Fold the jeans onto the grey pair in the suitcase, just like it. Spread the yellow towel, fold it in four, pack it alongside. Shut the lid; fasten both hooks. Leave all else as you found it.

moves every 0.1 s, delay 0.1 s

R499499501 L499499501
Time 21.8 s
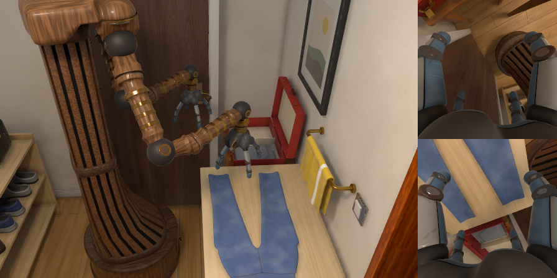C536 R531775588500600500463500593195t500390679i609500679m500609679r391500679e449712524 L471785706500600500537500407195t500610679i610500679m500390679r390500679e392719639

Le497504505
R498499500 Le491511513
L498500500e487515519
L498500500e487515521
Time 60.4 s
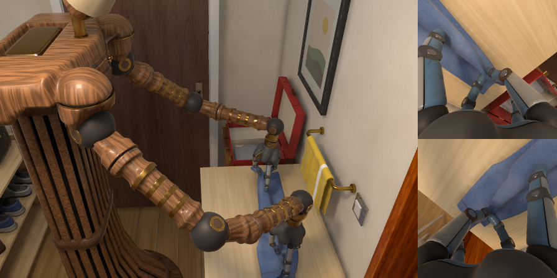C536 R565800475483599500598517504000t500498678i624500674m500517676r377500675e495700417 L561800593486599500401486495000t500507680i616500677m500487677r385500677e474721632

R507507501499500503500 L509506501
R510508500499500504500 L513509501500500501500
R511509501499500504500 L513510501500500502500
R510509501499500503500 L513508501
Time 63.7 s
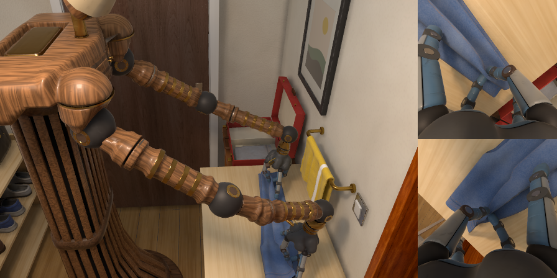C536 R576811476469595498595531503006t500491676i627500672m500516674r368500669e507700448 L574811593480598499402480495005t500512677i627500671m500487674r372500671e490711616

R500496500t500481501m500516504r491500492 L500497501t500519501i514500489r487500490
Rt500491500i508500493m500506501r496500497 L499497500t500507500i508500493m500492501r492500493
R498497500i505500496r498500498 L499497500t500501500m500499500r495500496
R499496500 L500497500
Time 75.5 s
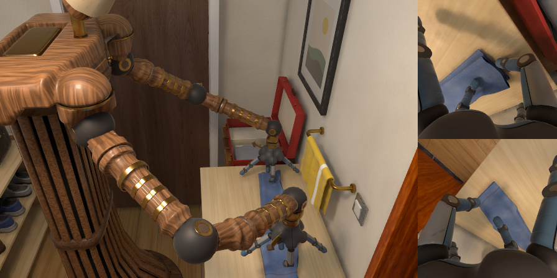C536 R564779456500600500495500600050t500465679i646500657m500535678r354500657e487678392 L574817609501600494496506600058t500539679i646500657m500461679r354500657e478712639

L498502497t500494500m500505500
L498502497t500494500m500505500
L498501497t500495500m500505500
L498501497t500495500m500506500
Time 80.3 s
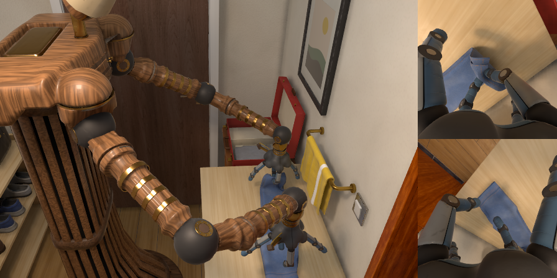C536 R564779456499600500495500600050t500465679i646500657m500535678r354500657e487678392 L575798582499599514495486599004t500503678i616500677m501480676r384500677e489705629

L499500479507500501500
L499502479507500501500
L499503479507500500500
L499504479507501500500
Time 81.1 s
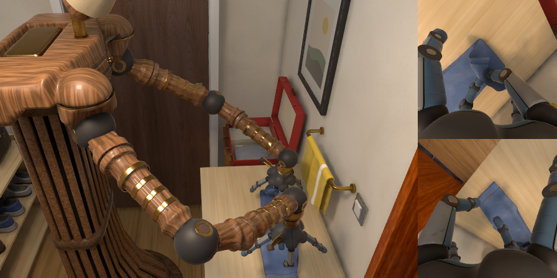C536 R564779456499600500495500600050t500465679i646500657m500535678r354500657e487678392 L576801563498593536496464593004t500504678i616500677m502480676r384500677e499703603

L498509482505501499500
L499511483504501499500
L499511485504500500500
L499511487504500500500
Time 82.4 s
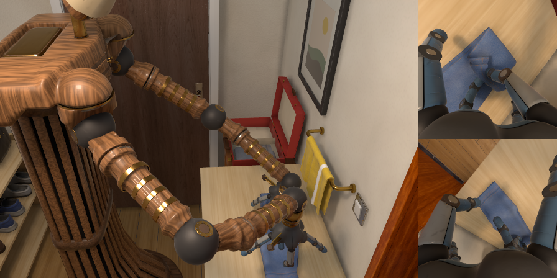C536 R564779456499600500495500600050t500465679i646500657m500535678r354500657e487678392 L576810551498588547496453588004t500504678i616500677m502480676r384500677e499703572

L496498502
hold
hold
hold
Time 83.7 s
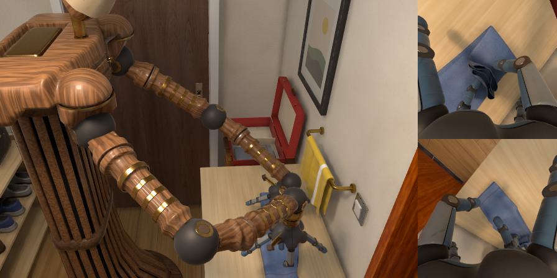C536 R564779456499600500495500600050t500465679i646500657m500535678r354500657e487678392 L576809550498588547496453588049t500534678i642500661m500465679r358500661e499702572

L498497499
L498497499t500499500
L498496499
L497496498
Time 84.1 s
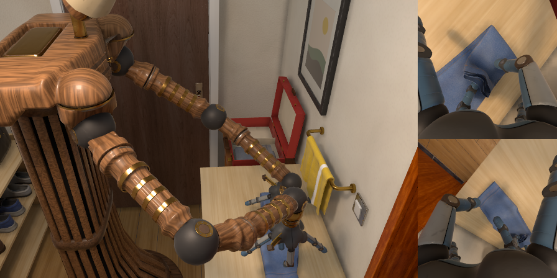C536 R564779456499600500495500600050t500465679i646500657m500535678r354500657e487678392 L576808549498588547496453588050t500535679i646500658m500465679r355500658e499702571

hold
L498497499
hold
hold
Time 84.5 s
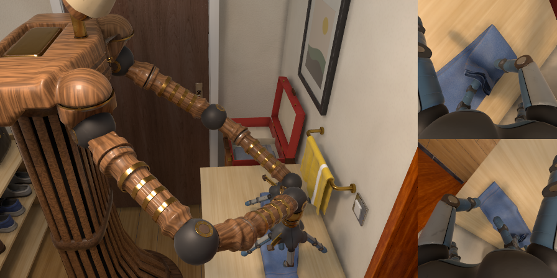C536 R564779456499600500495500600050t500465679i646500657m500535678r354500657e487678392 L576807548498588547496453588050t500535679i646500658m500465679r354500658e499702571

L497498501
hold
hold
hold
L498498499499500500500
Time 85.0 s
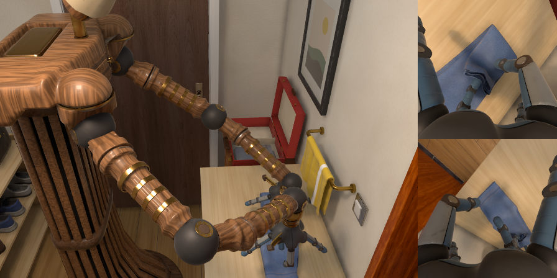C536 R564779456499600500495500600050t500465679i646500657m500535678r354500657e487678392 L576807547498588547496453588050t500535679i646500658m500465679r354500658e500702571

L498496497498500500500
L498495494497500500500e501493497
L498495493496500500500e502493499
L499494492495500499500e501497500
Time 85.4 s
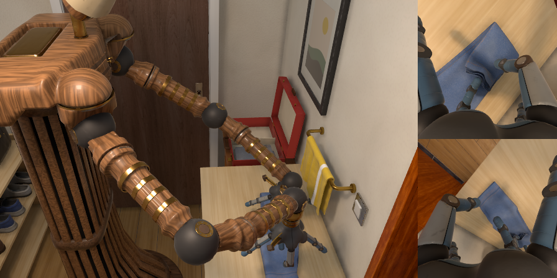C536 R564779456499600500495500600050t500465679i646500657m500535678r354500657e487678392 L576806545498590544496456590050t500535679i646500658m500465679r354500658e500701572

L499493492495500500500e500498501
L498493491495500500500e501498499
L498494491495500500500
L499496494496500500500
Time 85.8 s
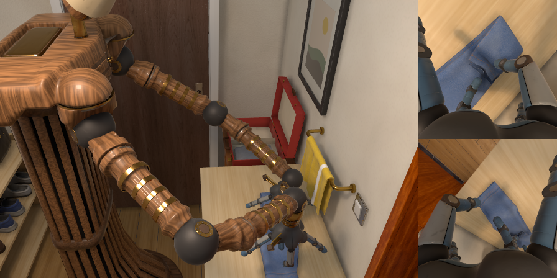C536 R564779456499600500495500600050t500465679i646500657m500535678r354500657e487678392 L576804540498593537496463593050t500535679i646500658m500465679r354500658e501700576

L499498497
L498498499
hold
hold
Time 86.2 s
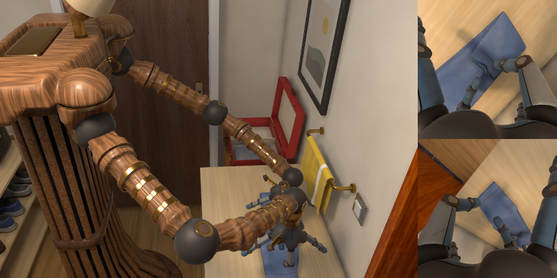C536 R564779456499600500495500600050t500465679i646500657m500535678r354500657e487678392 L576804538498594535496465594050t500535679i646500658m500465679r354500658e501700576

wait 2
L499501502496500499500
L499504502493500499500
L499508501490500499500
L499510500487500499500
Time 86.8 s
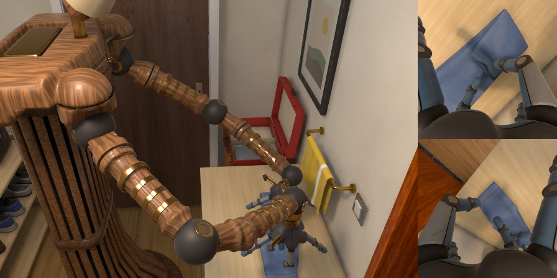C536 R564779456499600500495500600050t500465679i646500657m500535678r354500657e487678392 L576805538499595530496470595050t500535679i646500658m500465679r354500658e501701580

L500510499486500499500
L500510498487501499500
L500510496490500499500
L500510495492500499500
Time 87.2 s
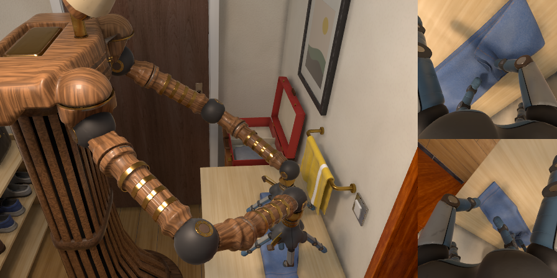C536 R564779456500600500495500600050t500465679i646500657m500535678r354500657e487678392 L577810537500599512496488599050t500535679i646500658m500465679r354500658e498706590

L499509495493500500500
L499507495495500500500
L499505496496500499500
L498503498
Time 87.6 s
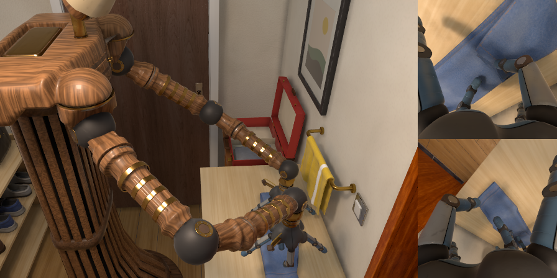C536 R564779456499600500495500600050t500465679i646500657m500535678r354500657e487678392 L577814534500600502496498600050t500535679i646500658m500465679r354500658e496708590

hold
L498500500499500500500
hold
hold
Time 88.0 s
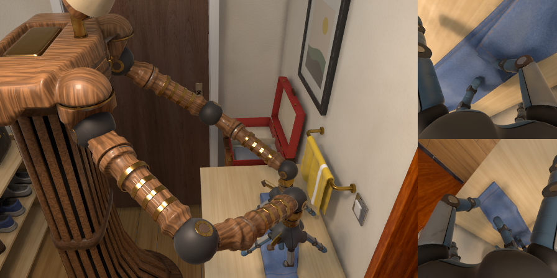C536 R564779456500600500495500600050t500465679i646500657m500535678r354500657e487678392 L577815533501600500496500600050t500535679i646500658m500465679r354500658e496709590

R499502501t500495500m500505500 L498494500
R499506502 L498486499
R500510502 L498477499
R500513502499500499500t500499500 L496470500e506491511
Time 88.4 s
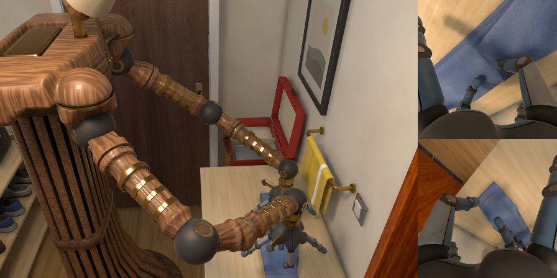C536 R564781456499600500495500600057t500461679i646500657m500538678r354500657e487679392 L577812532501600500496500600050t500535679i646500658m500465679r354500658e496709592

R500514503500500499500 L495467503500498501500e506489513
R500513504 L493468506500495501500e503492514
R501512503 L489472510500494501500
R500511503 L486476515500494501500
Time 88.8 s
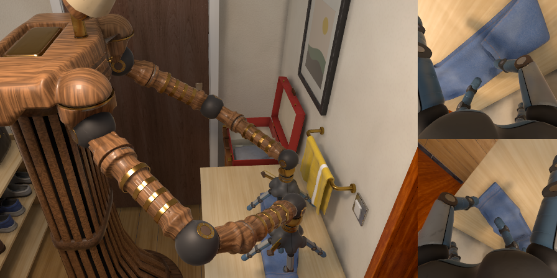C536 R565787457500600500495500600060t500460679i646500657m500540678r354500657e487682394 L576799533501600499492501600050t500535679i646500658m500465679r354500658e497706601

R500510502501500499500 L484479519500494501500
R500508502 L482481521500494501500
R500507502501500500500 L481483522500494501500
R500507503e505505508 L482484523500495501500
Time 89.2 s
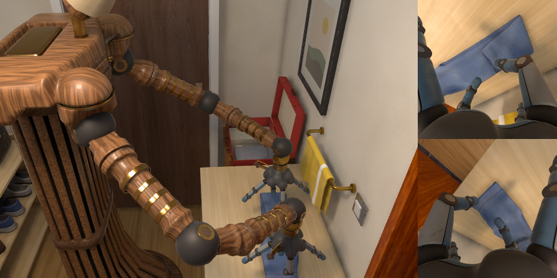C536 R565792458500600501495499600060t500460679i646500657m500540678r354500657e487686396 L569789540501600499483501599050t500535679i646500658m500465679r354500658e493708613

R500507502e504503506 L482486524500495501500
R500507502e503504506 L481488525501494501500e489502522
R499508502501500500500e502506506 L480489525501494501500e488502521
R499509502 L481490525500494501500e487504520
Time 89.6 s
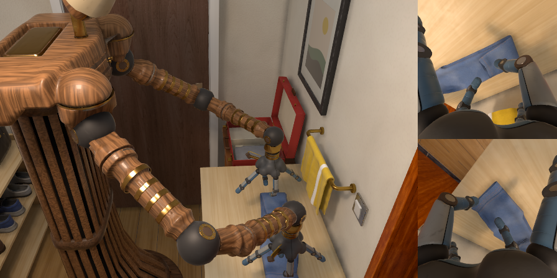C536 R566796458500600502495498600060t500460679i646500657m500540678r354500657e488687398 L562783550501600499474501597050t500535679i646500658m500465679r354500658e487711625

R500509502 L480492526500494502500e485505520
R500509503501500499500 L480493527500494502500
R500509502 L481493527500495501500
R499509501 L481494527501495501500
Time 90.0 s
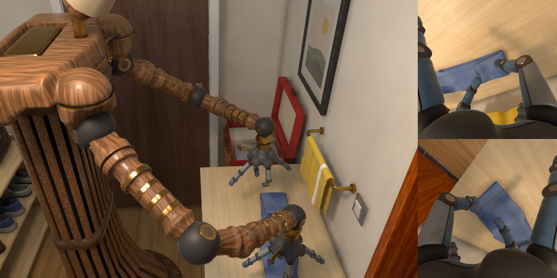C536 R566801459500600504495496600060t500460679i646500657m500540678r354500657e488690399 L554779561501600499466501594050t500535679i646500658m500465679r354500658e478714636

R499508501501500500500 L481494527501494501500
R499508501 L481495526500494501500
R500508501 L482495526500495501500
R499509502 L482496527500495501500e483501517
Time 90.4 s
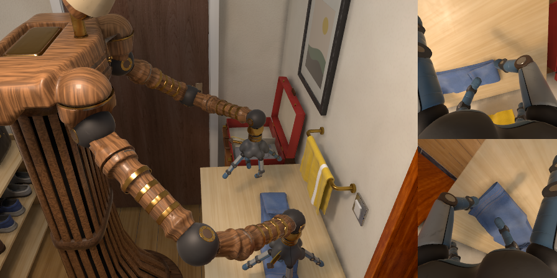C536 R566805459500600505495495600060t500460679i646500657m500540678r354500657e487693401 L546777573501600499458501591050t500535679i646500658m500465679r354500658e468717644

R499508502501500500500 L482497528501495501500
R499507501 L483497527501495501500
R500506501 L484497524500495501500
R499506501 L485499521500496501500
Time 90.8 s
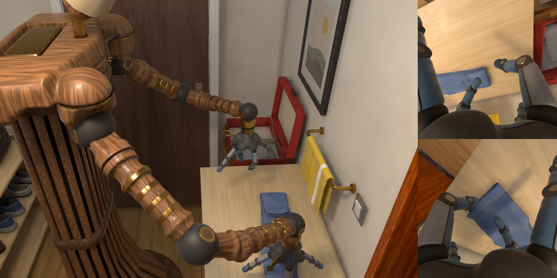C536 R566809460499600506495494600060t500460679i646500657m500540678r354500657e487695402 L538775585501600500451501587050t500535679i646500658m500465679r354500658e459719652

R499504501 L489499517500497500500
R499503500501501499500 L493499511500498500500
L496500506
R499499500500500500500
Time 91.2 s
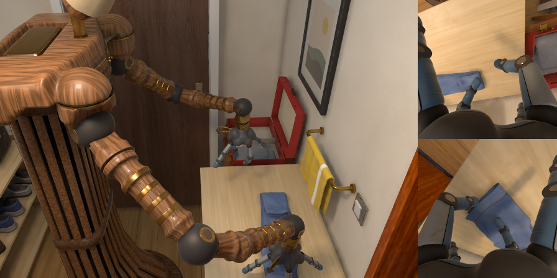C536 R566811460500600507496493600060t500460679i646500657m500540678r354500657e487697403 L534775592501600499446501584050t500535679i646500658m500465679r354500658e451721656

L499499500
R499499500
hold
hold
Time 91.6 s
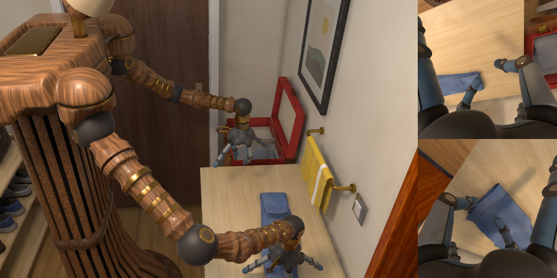C536 R566811460500600507496493600060t500460679i646500657m500540678r354500657e487697403 L533775592500600499446501584050t500535679i646500658m500465679r354500658e451720656

L499500500
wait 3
R499505500
R499510500
R499507501
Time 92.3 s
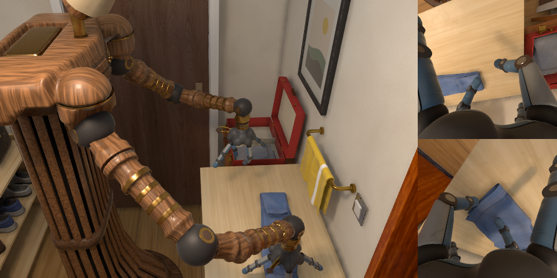C536 R567812460500600507496493600060t500460679i646500657m500540678r354500657e487697404 L534775592500600499446501584050t500535679i646500658m500465679r354500658e451720656

R499501500
hold
hold
R499500500
hold
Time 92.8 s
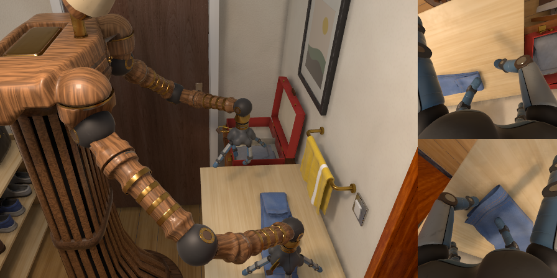C536 R567814460500600507496493600060t500460679i646500657m500540678r354500657e487699405 L534775592500600499446501584050t500535679i646500658m500465679r354500658e451721656

R499501500
hold
R498500501
R499501501
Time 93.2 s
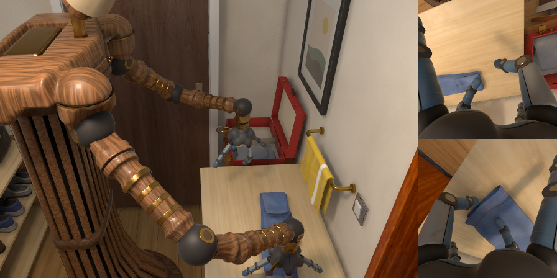C536 R567815460500600507496493600060t500460679i646500657m500540678r354500657e487699405 L534775592500600499446501584050t500535679i646500658m500465679r354500658e451721656

R499501500
R499501500
R499502500
R499502501
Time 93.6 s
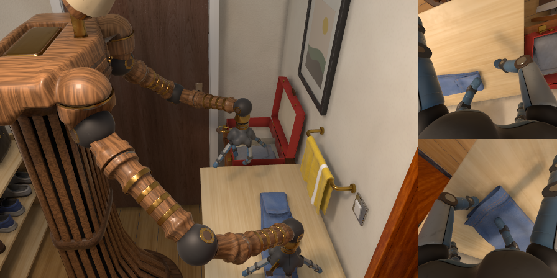C536 R567816460500600507496493600060t500460679i646500657m500540678r354500657e487699405 L534775592500600499446501584050t500535679i646500658m500465679r354500658e451721656

R499502500
R499502500
Rm500500501
hold
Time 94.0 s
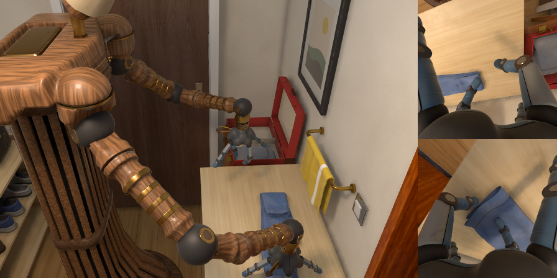C536 R567817460500600506496494600059t500461678i646500657m500540678r354500657e487700406 L533775592500600499446501584050t500535679i646500658m500465679r354500658e451720656

R499502501501500500500t500499501m500500501
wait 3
Rt500504501m500494500
R498502502
R498502503t500505500m500494500
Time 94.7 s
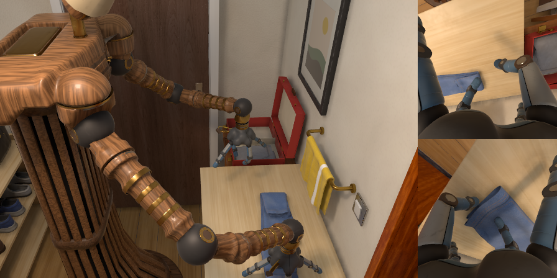C536 R567816460500600506496494600056t500462679i646500657m500538679r354500657e487700406 L533775592500600499446501584050t500535679i646500658m500465679r354500658e451720656

R498502504t500506499m500493499
Rm500493499
R499502503t500505500m500494499
R499501503t500504501m500494500
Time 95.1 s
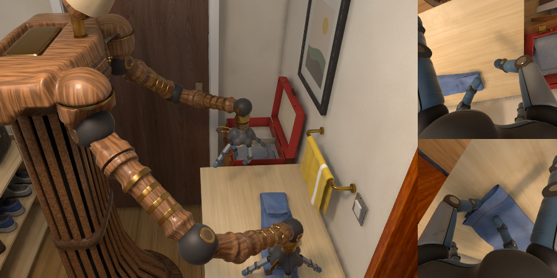C536 R567817462500600507496493600043t500468678i646500657m500531679r354500657e487700406 L534775592500600499446501584050t500535679i646500658m500465679r354500658e451721656

R498501503t500504501m500495500
R498502503t500505500m500495500
Rt500506500m500494500
R499503503t500506500m500494500
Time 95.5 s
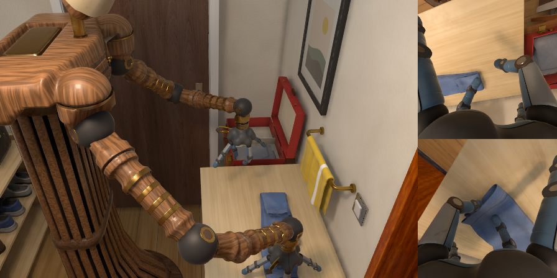C536 R567816463500600507496493600034t500473679i646500657m500527679r354500657e487700407 L533775592500600499446501584050t500535679i646500658m500465679r354500658e451720656

R498502503t500506499m500493499
R498502503t500506499m500499499
R499502502t500506499
R499502502t500505500
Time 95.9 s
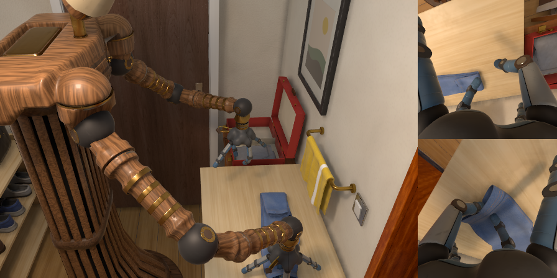C536 R566817464500600507496493600023t500479679i646500657m500522679r354500657e488701407 L534775592500600499446501584050t500535679i646500658m500465679r354500658e451721656

R498502503t500505500 L499499499
R498502504t500505500
R498502504t500506499
R498502504t500506499
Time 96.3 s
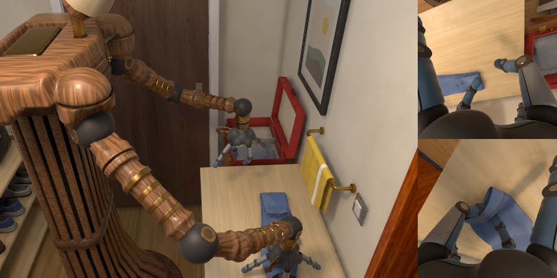C536 R566817465500600507496493600019t500484679i646500657m500523678r354500657e488701407 L534775592500600499446501584050t500535679i646500658m500465679r354500658e451720656

R498502504t500506499
R498502504t500501499
Rt500509495i497500503m500488495r503500503
R499502503t500516489i493500506m500476487r507500506
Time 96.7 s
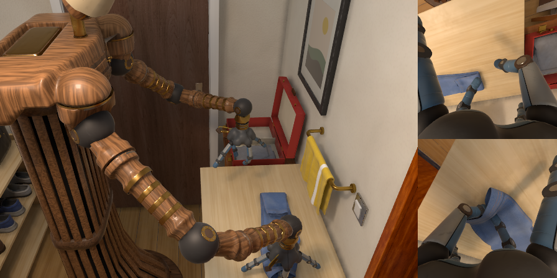C536 R566817466500600507496493600016t500487679i646500658m500523678r354500657e488701408 L534775592500600499446501584050t500535679i646500658m500465679r354500658e451721656

Rt500522486i493500506m500470481r507500506
Rt500518488i492500506r508500506
R498502500i492500506m499473483r508500506
Ri492500506r508500506
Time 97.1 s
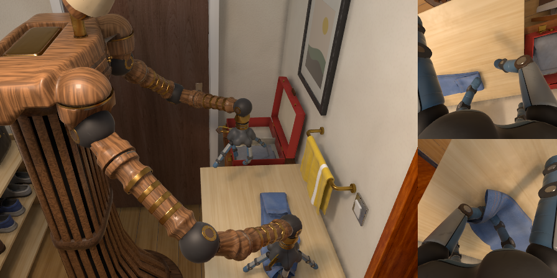C536 R566817467500600507496493600007t500493676i637500665m501519677r363500665e488701408 L534775592500600499446501584050t500535679i646500658m500465679r354500658e451721656

Ri492500505r508500505
R499502500i492500505r508500505
Ri493500504r508500505
Ri492500504r508500505
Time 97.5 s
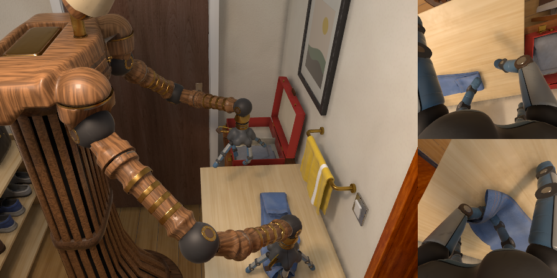C536 R566817467500600508496492600007t500493676i627500671m501519677r372500671e488701408 L534775592500600499446501584050t500535679i646500658m500465679r354500658e451720656

hold
Ri494500503
Ri494500503
hold
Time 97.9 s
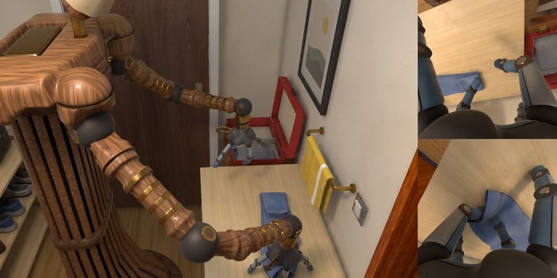C536 R566817467500600508496492600007t500493676i620500675m501519677r379500675e488701408 L534775592500600499446501584050t500535679i646500658m500465679r354500658e451721656

R499500501 L499500502
R498495503 L498500504
R498489506499500500500 L496499507501500500500
R499482509 L495499510
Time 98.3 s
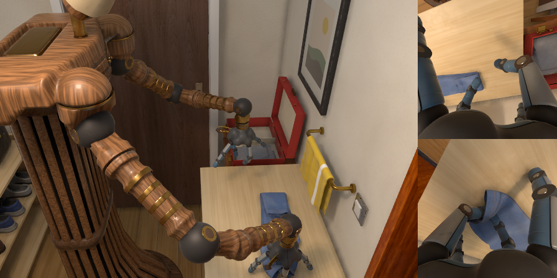C536 R566816467500600507496493600007t500493676i616500677m501519677r379500675e488701408 L533775593500600499446501584050t500535679i646500658m500465679r354500658e451721656

R499478511499499500500 L494499512
R499478513498499500500 L493499513
R499479515 L494499514
R499480516498500500500e512489508 L494500515
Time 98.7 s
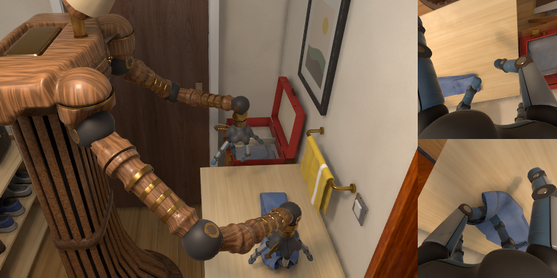C536 R566807473500600505495495600007t500493676i616500677m500519677r379500675e490697408 L531775599501600500446500584050t500535679i646500658m500465679r354500658e447720659

R498482517e513489509 L494500515
R498483518498500500500 L494499516
R498483518498500500500 L493499515
R498483518498500501500 L493499515
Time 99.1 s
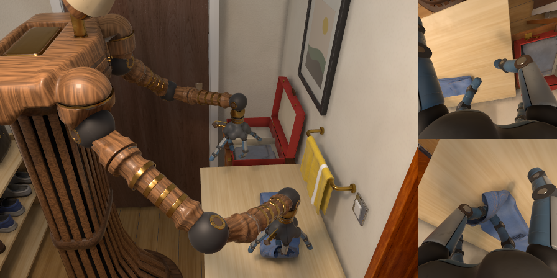C536 R566799480500600502495498600007t500493676i616500677m500519677r379500675e494693410 L529775606500600500446500584050t500535679i646500658m500465679r354500658e442720662

R498484518498500501500 L493499515
R498484520498500500500 L494499515
R498485520498500500500 L494499514e496495507
R498487520498500500500 L494499515
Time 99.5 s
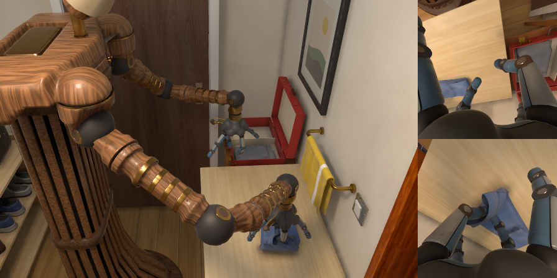C536 R566792488500600499495501600006t500493676i616500677m500519677r379500675e499690414 L527775612500600500446500584050t500535679i646500658m500465679r354500658e437719665

R498488520498500500500 L494499515
R498488522e513492518 L493499514
R498490522498500500500e513493520 L493499513
R498491522498500500500e511497521 L494499514
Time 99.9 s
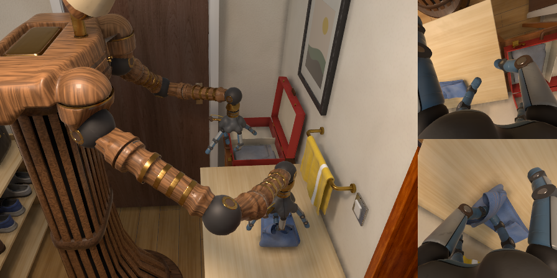C536 R565787498500600496496504600006t500493676i616500677m500519677r379500675e503687420 L524775619500600500446500584050t500535679i646500658m500465679r354500658e433718668

R498494523498500500500e510499523 L495499513
R498496523497500500500e511497525 L494498512
R497498524497500500500 L494499511
R498500523497499499500 L495499511
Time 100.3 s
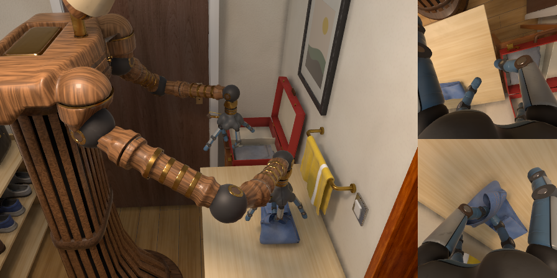C536 R565785508500600492496508600006t500493676i616500677m501519677r379500675e508685429 L522775625500600500446500584050t500535679i646500658m500465679r354500658e429717670

R497502523497499499500 L495499510
R497503523497500500500 L495499509
R498504523497500500500 L495499509
R498505523498500499500 L495499508
